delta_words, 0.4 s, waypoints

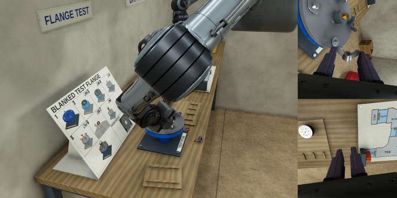R 161 422 1307, 0 100 0, 22 0 98, 17. L 69 473 756, 47 55 69, 61 -77 19, 46. Base. Camera 636, -1 45 89, 100 3 0

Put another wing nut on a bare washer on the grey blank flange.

R right 0 L left 51 up 7 away 35 tipaway 30 cw 8 tipleft 25 close 10 B500500500
